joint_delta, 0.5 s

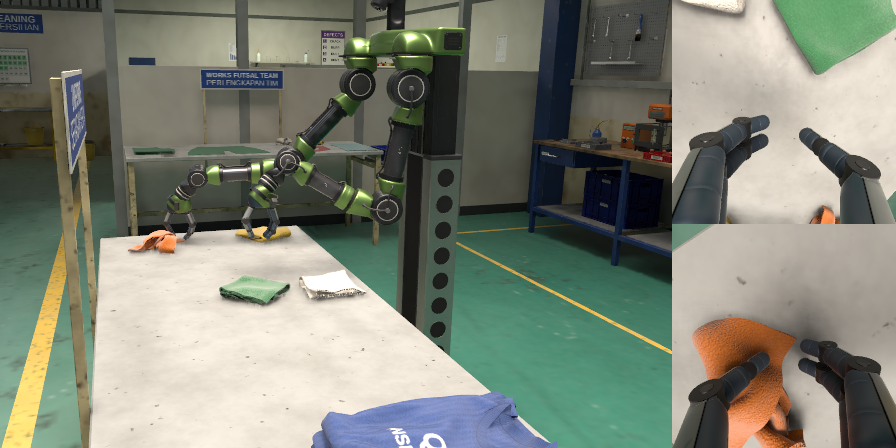R joints 9 36 52 -9 -47 -166, 736 -336 830, 2 0 -100, -94 33 -2, 31, tips 0 -24 146, 12 26 147, -12 23 147. L joints -15 3 117 -17 -78 -158, 533 136 937, 9 0 -100, 98 17 9, 32, tips 0 25 146, 12 -24 147, -12 -24 147. Torso joints 646. Base. Camera 934 2051 1441, -31 -92 -23, -95 32 1

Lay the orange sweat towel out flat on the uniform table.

R498492533502465496499t500499500i500498500m500501500 L500500500500500500499t500500500i500500500m500500500 B500500500
